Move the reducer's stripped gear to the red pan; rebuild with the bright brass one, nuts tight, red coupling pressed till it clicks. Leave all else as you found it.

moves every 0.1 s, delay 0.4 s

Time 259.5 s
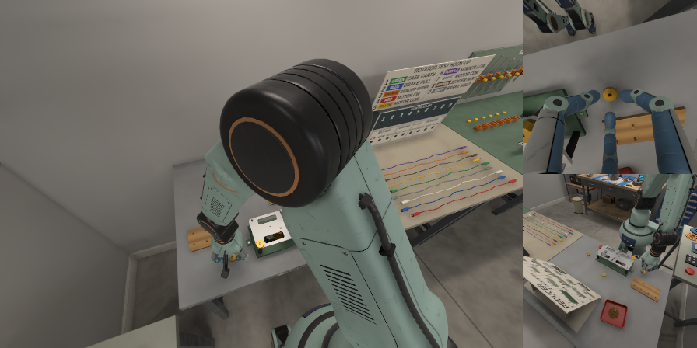C549 R475668308501600499410501543035t500475646i522513646m478513646e506527286

R500514500t500503500
R500508500t500503500i496498500m504497500
Rt500503500i496498500m504498500
R500500500t500503501i496498500m504498500
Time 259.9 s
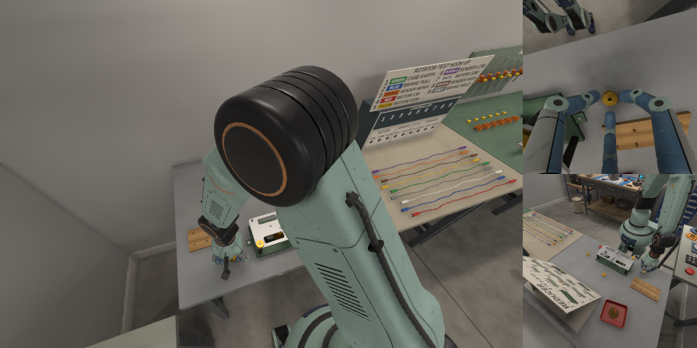C549 R475672308501600499410501543031t500476646i521512646m480512646e504529287

Rt500504501i499499500m501500500
Rt500501499i497498498m504498498
Rt500506497i491494495m510494495
Rt500510494i485491491m516490491
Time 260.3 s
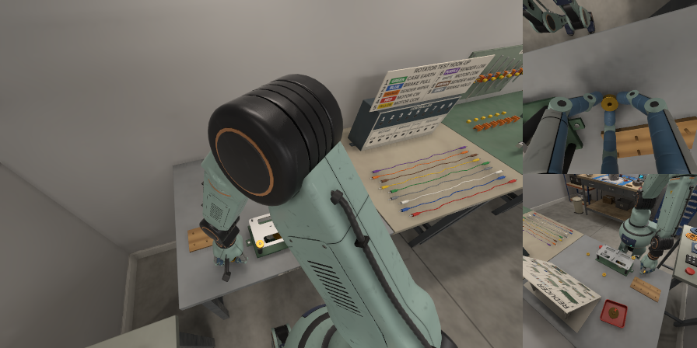C549 R475675308501600499410501543023t500480646i517510647m484509647e502532289

Rt500512494i484491491m516491491
R500499500i484492492
R500496500
R500493500
R500492500m515493492
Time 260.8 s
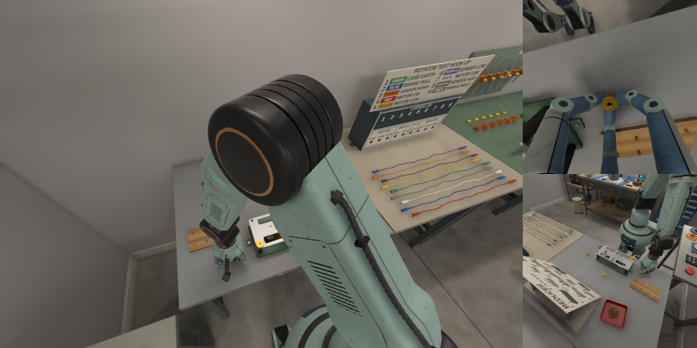C549 R475675308501600499410501543020t500481646i516509646m485508646e502532289

R500493500
R500496500
hold
hold
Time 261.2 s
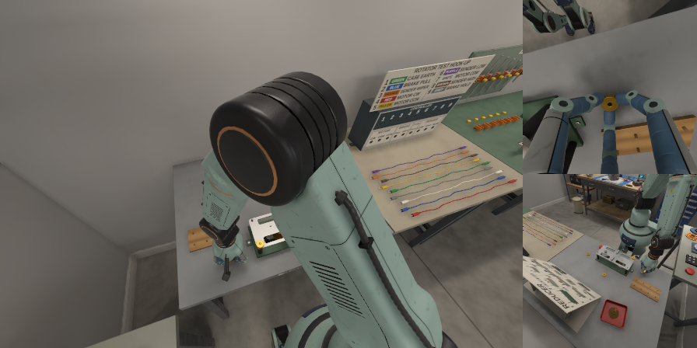C549 R475673308501600499410501543019t500482645i515509646m485508646e503531288

R501493501500479501500
R503486504500458501500
R506478509500452500500
R509473514500452500500
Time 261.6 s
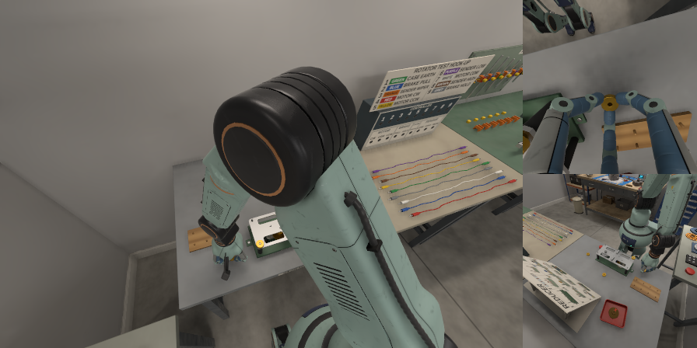C549 R475671308501600499410501543019t500482645i516509646m486508646e504529287

R512470519500451500500
R514470522500452500500
R515471525500451500500
R516474526500451500500
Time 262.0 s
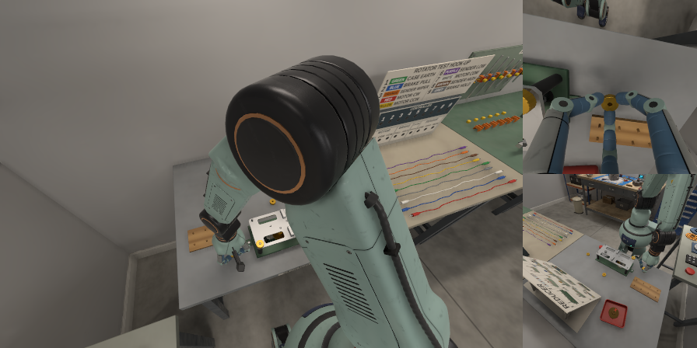C549 R476665310500600499400500495019t500482645i516509646m486508646e508526286

R517481527500452500500
R517489528501452500500
R514501525501452500500
R512510520500453499500
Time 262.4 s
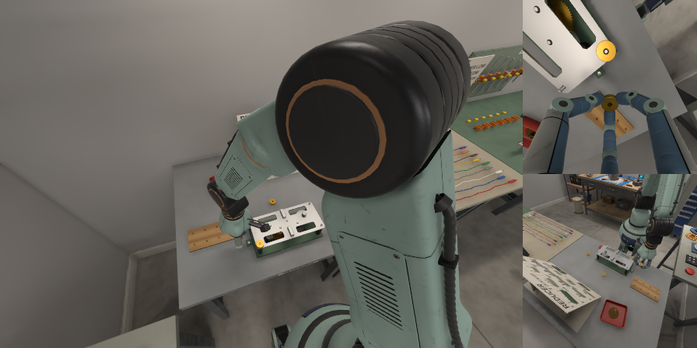C549 R482652319500600499430499429019t500482645i516509646m486508646e519520283

R508514512500463499500
R504513506501475500500
R501508502501487501500i484491491m516494492
hold
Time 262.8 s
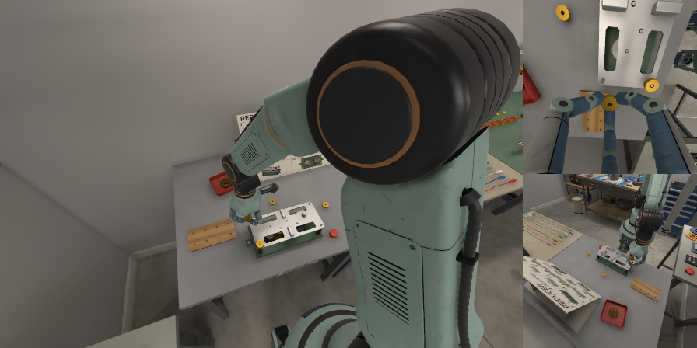C549 R489647331500600499495499400019t500482645i516509646m486508646e524519286

hold
hold
R500501500
R500503500
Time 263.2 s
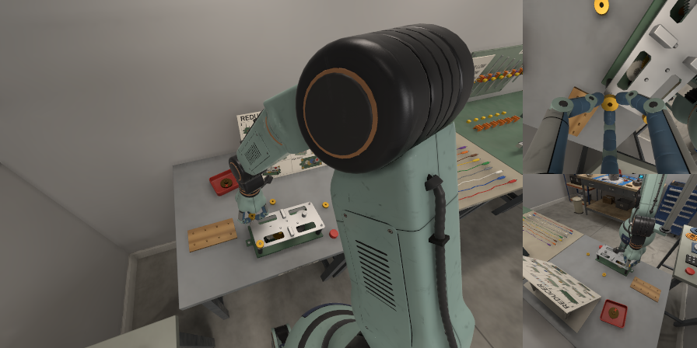C549 R491653334500600499536499407019t500482645i516509646m486508646e523522290

R500504500
R500504500
R500503500
R500503500
R500503500
